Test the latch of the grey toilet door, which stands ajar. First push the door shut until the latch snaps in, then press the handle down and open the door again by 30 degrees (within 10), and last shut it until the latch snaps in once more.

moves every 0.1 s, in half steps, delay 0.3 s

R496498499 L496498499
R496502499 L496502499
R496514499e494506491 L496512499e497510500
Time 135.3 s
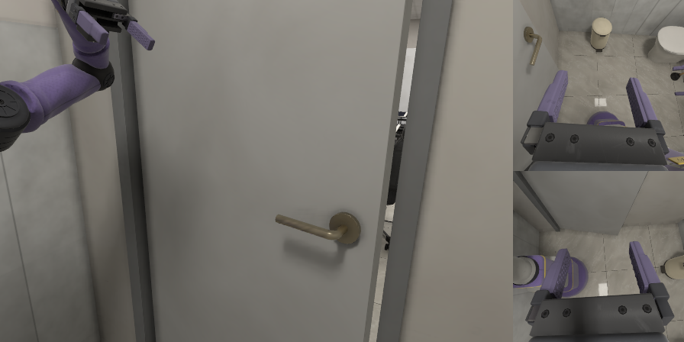C516 R437539314542557570589488456068e381554272 L456493379569555453446497416068e412503442

R498526499e492514484 L497526498e493522500
R497536498e494524485 L497538498e494532501
R497546498e489532489 L497546500e502544501
R497546500e490534490 L497546500e504546501
R497544500e493536492 L496544499e503542500
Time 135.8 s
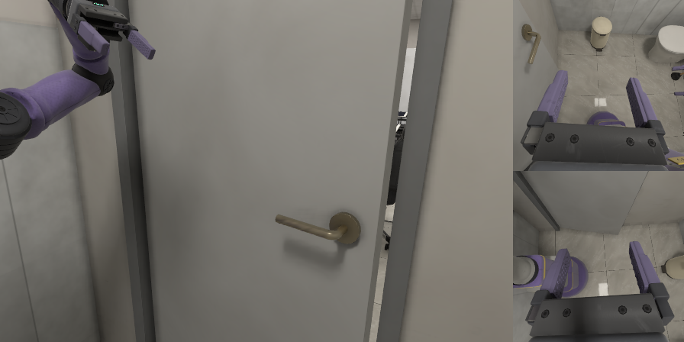C516 R437545314542557570589488456068e380558269 L457498379569555453446496416068e411508443

R496538499e499534494 L496538499e498536499
R496536499e500534493 L497536500e498534499
R497538498e500534493 L497538500e500536497
R497538498e500536493 L496540499e500538497
R497540500e499538494 L496542499e501540498
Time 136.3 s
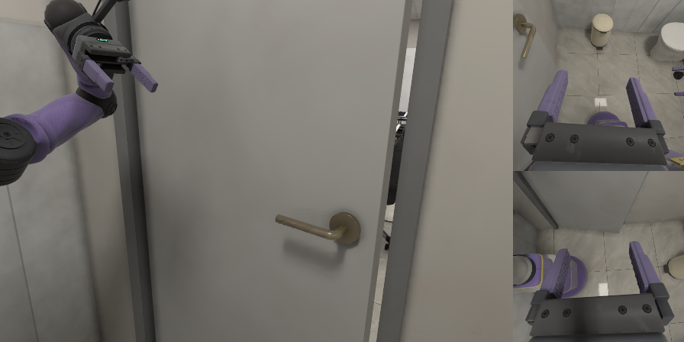C516 R437557314542557570589488456068e378567267 L457510379569555453446496416068e412520443

R497540500e501536496 L496538499e501538498
R496538499e499536494 L497538500e501538498
R496538499e499536494 L497538500e501538498
R497538500e500534493 L494536501e500536497
R497534500e503532492 L494534501e497534498
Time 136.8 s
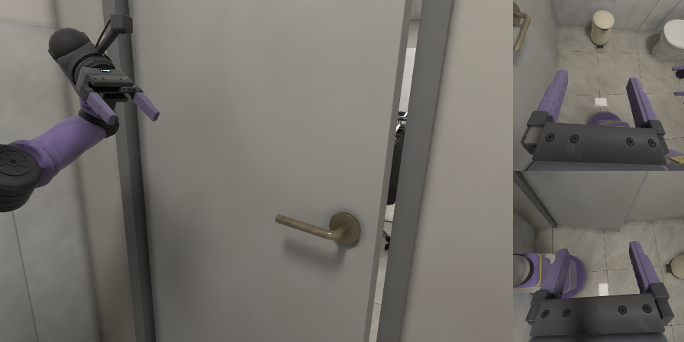C516 R437568314542557570589488456068e377577265 L457522379569555453446496416068e412532443

R496526499e506530492 L496528499e492526497
R496514499e505516494 L496516499e491514498
Re501502496
hold
hold
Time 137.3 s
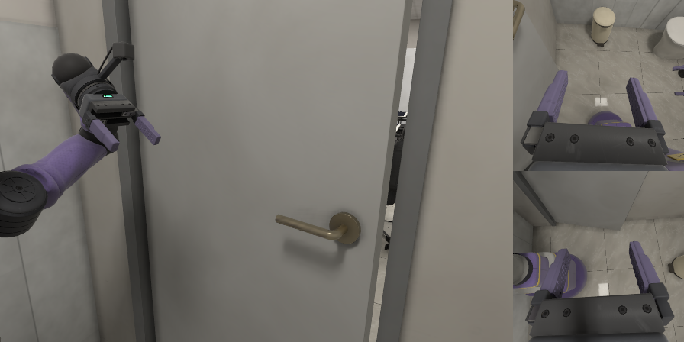C516 R437576314542557570589488456068e378585263 L456530379569555453446496416068e411540442

L497500500
hold
E494493
E476472
E454445
E440428
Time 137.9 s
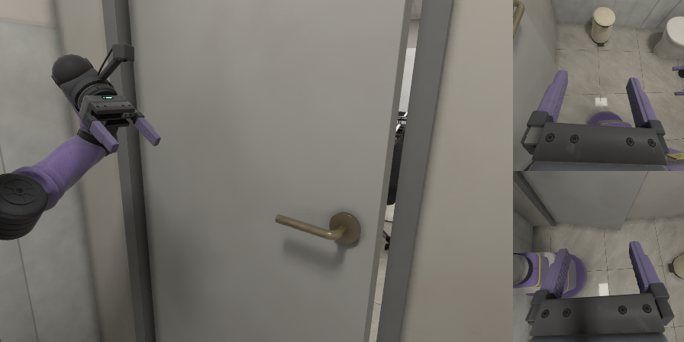C516 R437576314542557570589488456068e377585263 L456530379569555453446496416068e411540442

E443431
E462455
hold
hold
hold
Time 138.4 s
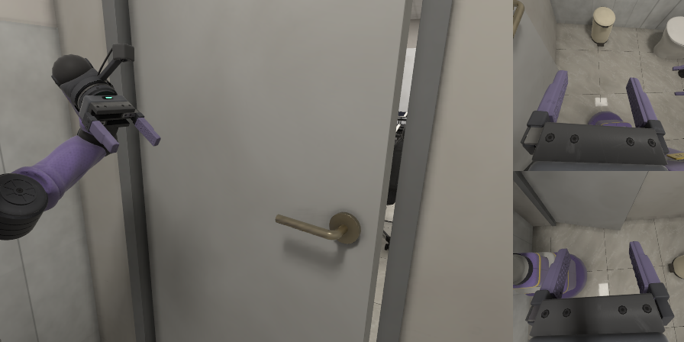C516 R437576314542557570589488456068e377585263 L456530379569555453446496416068e411540442

hold
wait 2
L512510507509498499474
L530524516518498498500
L546534524526498499500
L555540530533496498500
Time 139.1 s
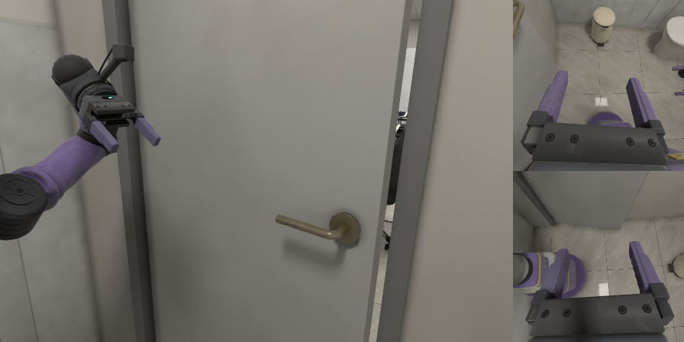C516 R437576314542557570589488456068e377585263 L457530380569556454446497416068e411540442

L558542533536494496500
L557542535536494496500
L560542534535496498500
L560542534535496498500
L560542534536494496500
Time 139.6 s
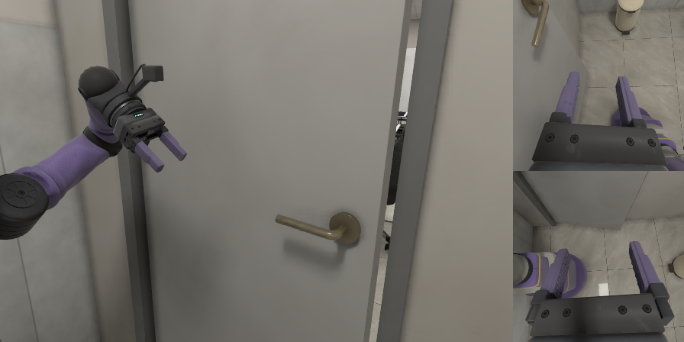C516 R437576314542557570589488456068e377585263 L472541387571565473449521417042e415540441

L560542534536494496500
L560544534536494496500
L561544532536496496500
L563544532536496496500
L563544532534496496500
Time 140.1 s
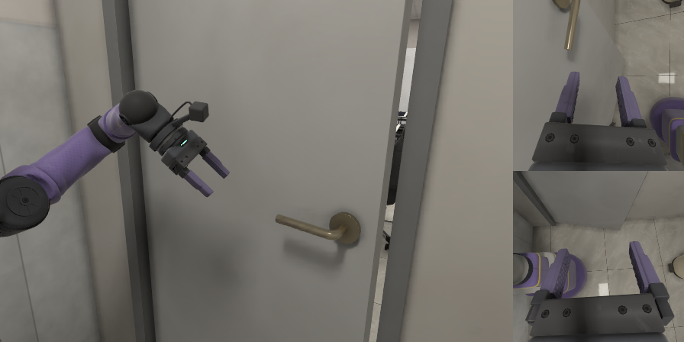C516 R437576314542557570589488456068e377585263 L490553396572569499453548426042e419534437

L552540526529496496500
L538532519522498498500
L520514510511500498500
L504502501
hold
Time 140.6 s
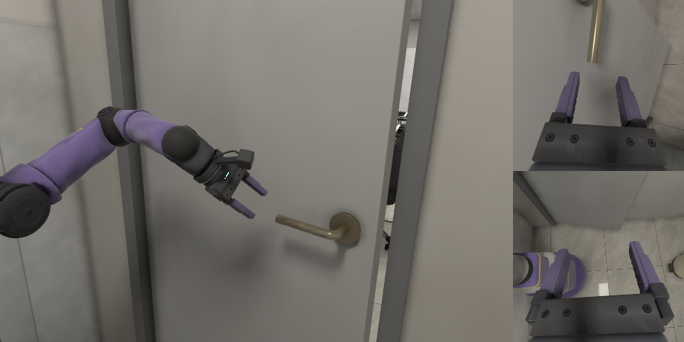C516 R437576314542557570589488456068e377585263 L505565404573565520456568441042e427530430

hold
hold
hold
L496496500
L493496502
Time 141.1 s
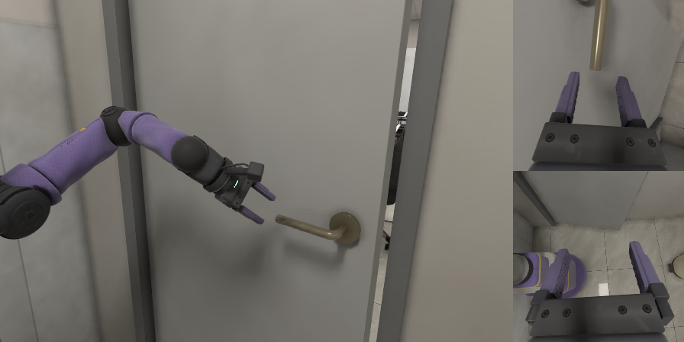C516 R437576314542557570589488456068e377585263 L508567405573564524456571445042e429530428

hold
hold
hold
L517512506
L538526512
L542532514
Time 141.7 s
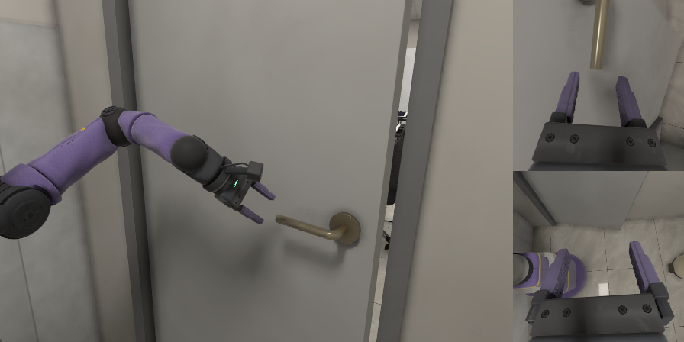C516 R437576314542557570589488456068e377585263 L508567405573564524456571445042e428530429

L538530512501500498500
L531526510
L523522507
L509512504
L499502502
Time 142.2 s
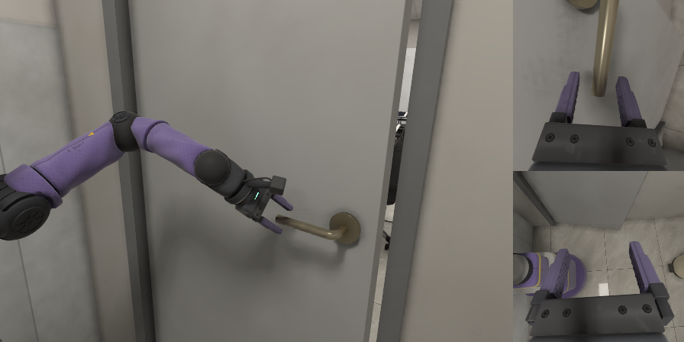C516 R437576314542557570589488456068e377585263 L519574409573564524457571445042e434532425

hold
hold
L496498499500500500460
L496498499500500500460
L496496499500500500460
hold
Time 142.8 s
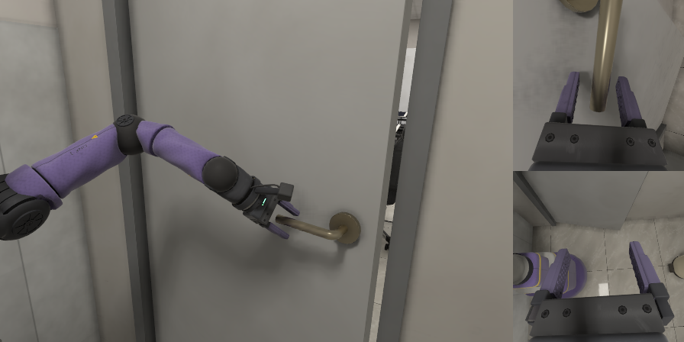C516 R437576314542557570589488456068e377585262 L521577410574563524457571445042e437533423

L496498500500500500472
L496496500
L497496503
L509496516503496499500
L525496535503490497500
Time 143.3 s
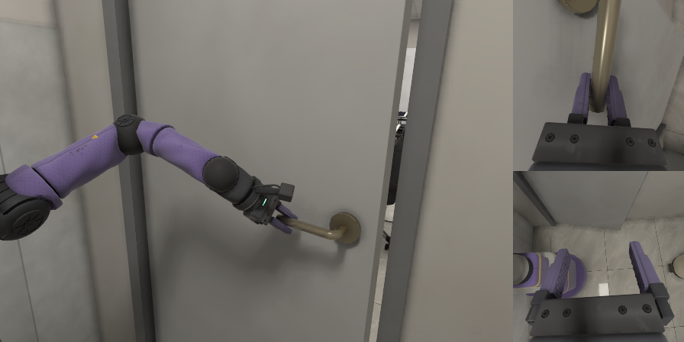C516 R437576314542557570589488456068e377585262 L521577409573564524457571444018e437533423

L542496557507486494500
L550496571507484494500
L545496568507486494500
L534496556507488494500
L519494539505492498500
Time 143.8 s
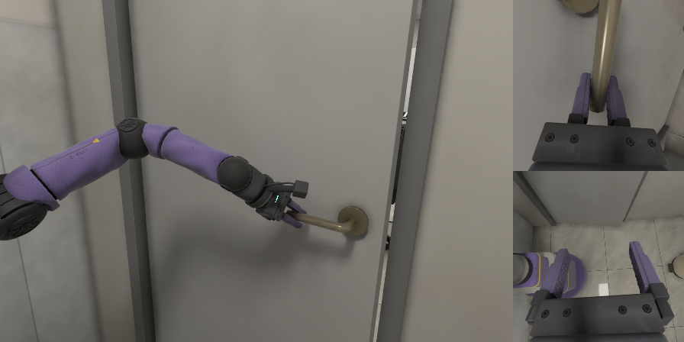C516 R436576314542557570589488456068e377585263 L530577420572561533464574443018e442536417

L509494527505496498500
L505494519505498498500
L504496517503496499500
L504496517503496499500
L504496517
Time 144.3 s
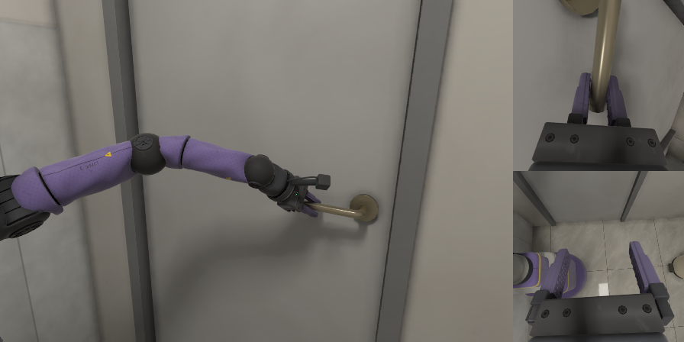C516 R436576314542557570589488456068e377585262 L538577432571558541471577443018e448542412

L501496509503498497500
hold
hold
hold
L499508504493496491500
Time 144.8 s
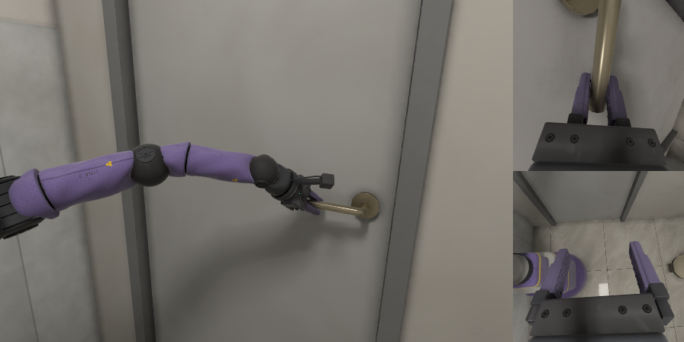C516 R436576314542557571589488456068e377585262 L539577434570557543472577443018e450546409

L496520499483494483500
L498532495476494478500
L499536491472494479500
L502536488469494480500
L505534487471494480500
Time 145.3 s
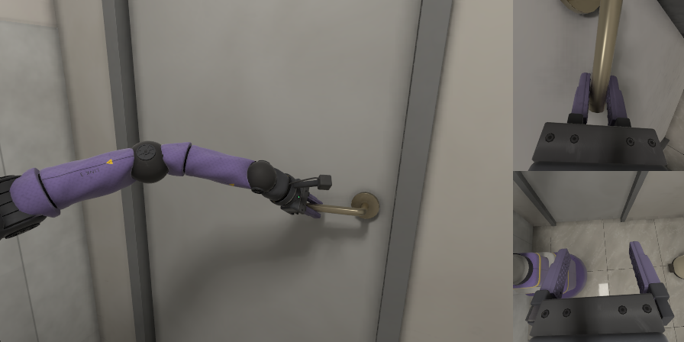C516 R437576314542557571589488456068e377585263 L540580434575553540482574435018e449545412

L506532485473496481500
L503528480475498482500
L493522467481502488500
L480514456487504495500
L472508451492506499500
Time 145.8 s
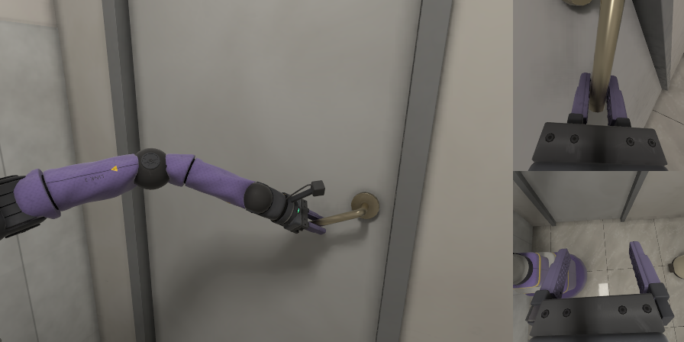C516 R437576314542557570589488456068e377585263 L543589431583546530498557418018e449549413

L465504450497506503500
L459502446497508507500
L453504439496508509500
L445504432498510510500
L438504427499510513500
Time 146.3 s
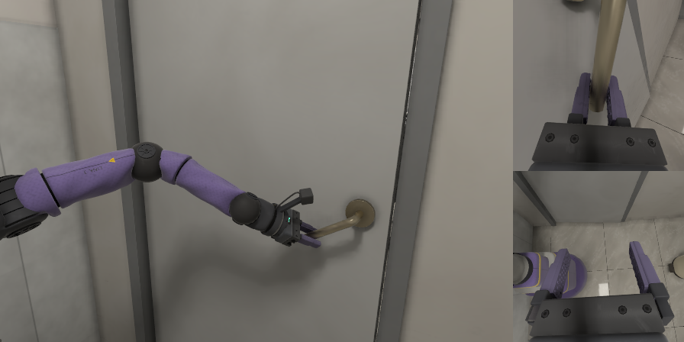C516 R436576314542557570589488456068e377585262 L535591418585548520490552415018e444545420

L432504427499510513500
L431504429499510513500
L430506432499510513500
L428506436499512513500
L427504440502512511500
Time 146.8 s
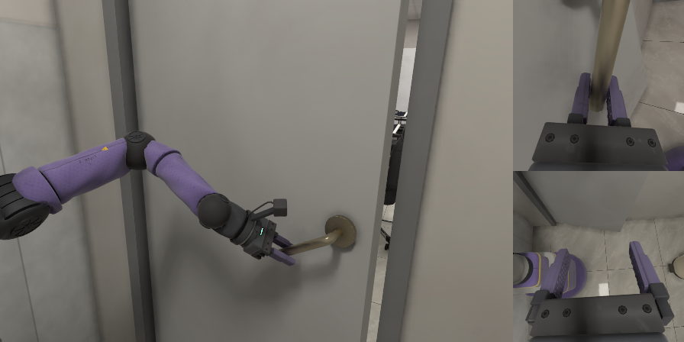C516 R436576314542557571589488456068e377585263 L518591399581558510474550418018e439542426

L424504441502512511500
L421506442501510513500
L422504447504510512500
L435504458503508510500
L452504469502506507500
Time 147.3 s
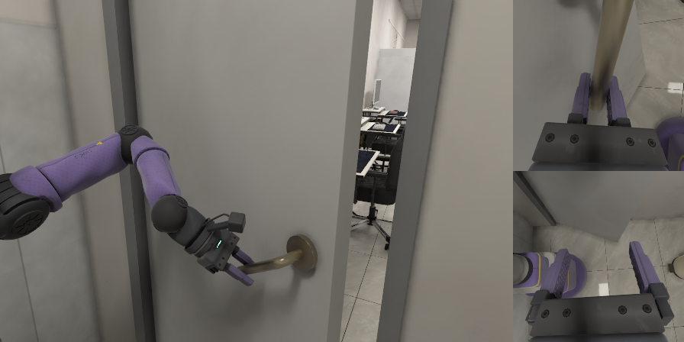C516 R437576314542557570589488456068e377585263 L500592384576565501459548423018e436540427

L478504485500502504500
hold
hold
hold
hold
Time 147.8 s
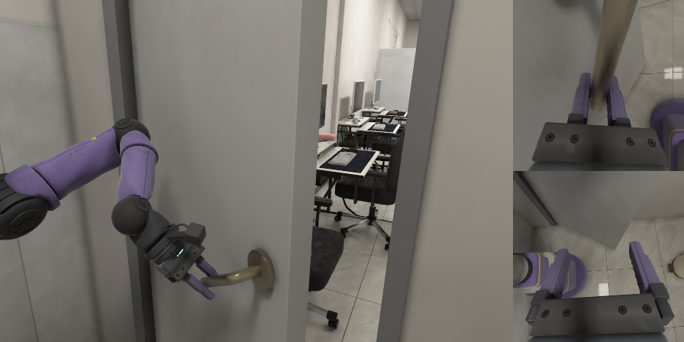C516 R436576314542557570589488456068e378585263 L487592376571570497450547427018e436536426

L514494514506494500500
L533486532512490502500
L557480552516486502500
L570476563520484503500
L572472570521486506500
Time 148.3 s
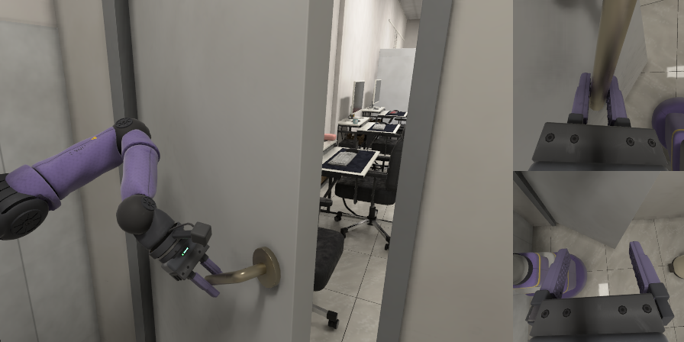C516 R436576314542557570589488456068e377585263 L490591379570571503452551429018e436535425

L567470571521488506500
L562468569521488506500
L557468569521490506500
L556470571519490507500
L558472573517490506500
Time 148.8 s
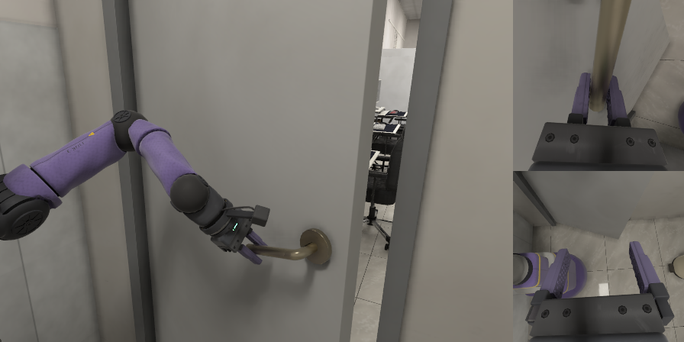C516 R437576314542557570589488456068e377585263 L509584398563573527457562435018e438530419

L561478575512492496500
L561484575509498486500
L556488573506500483500
L547490567505502482500
L533492553504502484500
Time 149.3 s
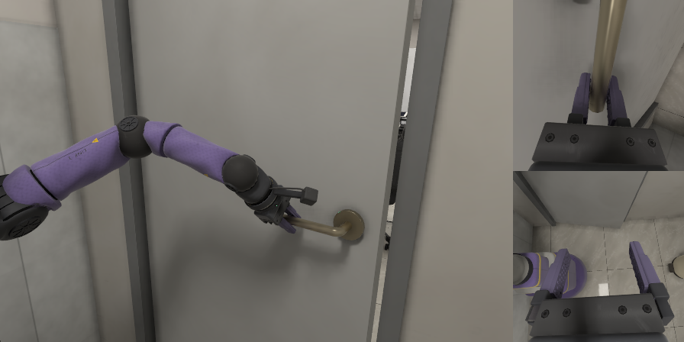C516 R436576314542557570589488456068e377585262 L527578417560568541461570441018e445534412

L521492540503502486500
L512492526504504491500
L505494519503502493500
L504494517502502494500
L502494516501500496500
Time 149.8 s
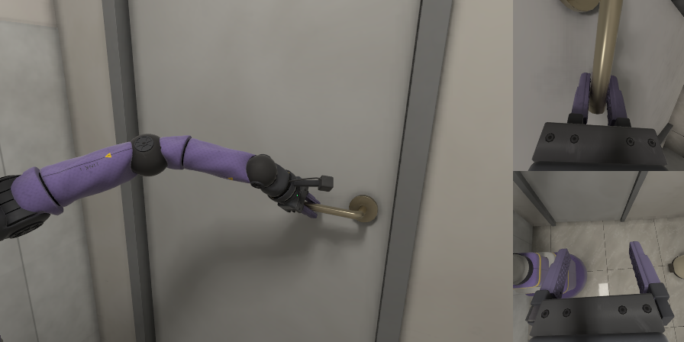C516 R437576314542557570589488456068e377585262 L538577432568559543471576442018e448542411

L500494511
hold
hold
L496494505
L496494505501502496524
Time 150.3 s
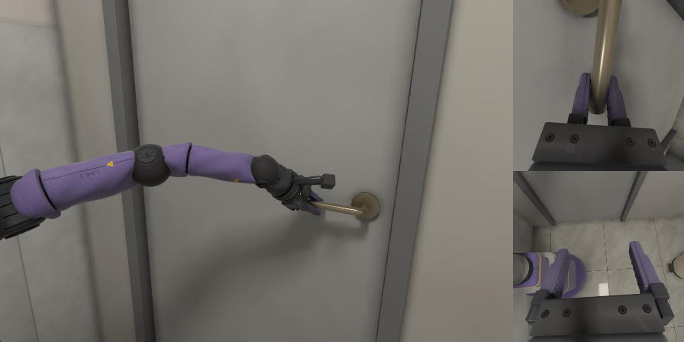C516 R436576314542557570589488456068e377585262 L539577434569558543472577442018e450546409

hold
L496494505501500498500
hold
hold
hold
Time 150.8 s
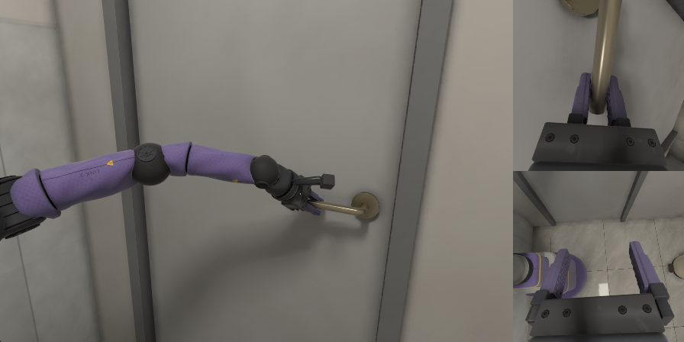C516 R436576314542557571589488456068e377585262 L540577434570557543472577443018e450545410

hold
hold
L488494493
R496498499 L473482486
L454468474
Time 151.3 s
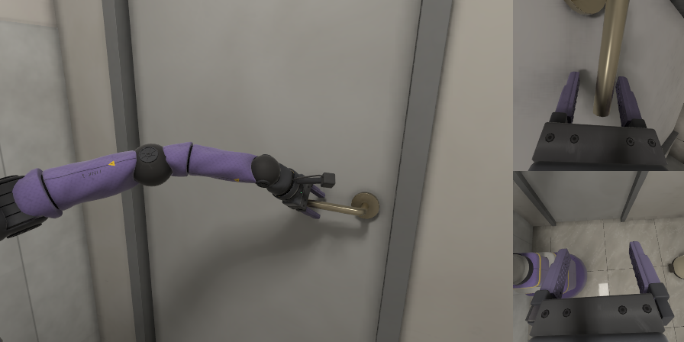C516 R437576314542557570589488456068e377585263 L540576435570557543473577443042e450545410

L437458463e457448539
L428452453
R496500499 L426450446
L429454445
L441464452
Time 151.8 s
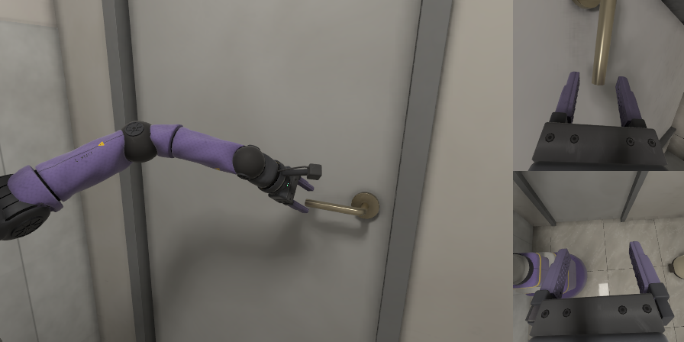C516 R437576314542557571589488456068e377585262 L528568427571556543473578443042e440533419

L457474462
L474486479
hold
hold
hold
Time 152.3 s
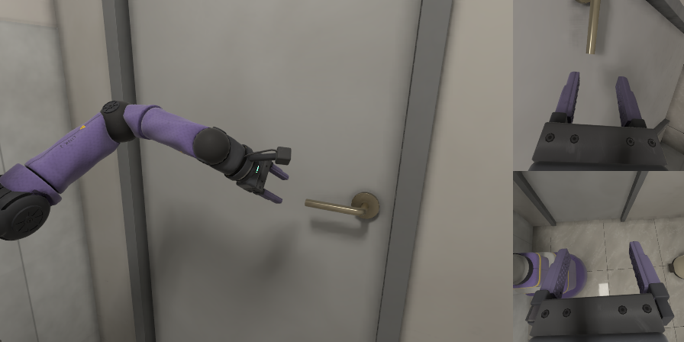C516 R437576314542557571589488456068e377585263 L516560416570556543473578443042e432526422

hold
hold
hold
hold
hold
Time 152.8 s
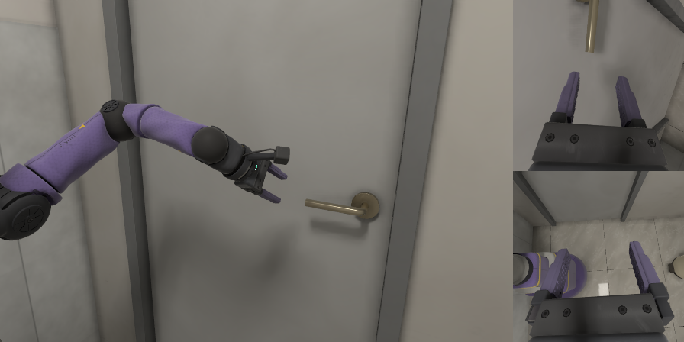C516 R437576314542557570589488456068e377585263 L515560416570557543473577443042e432526422

hold
hold
hold
hold
hold
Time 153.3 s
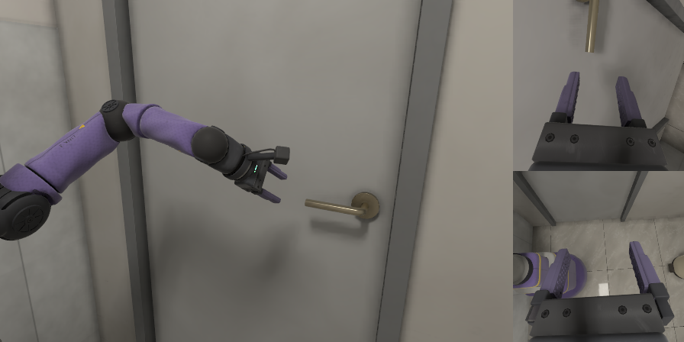C516 R437576314542557570589488456068e377585263 L515560416570557543473577443042e432526422

done
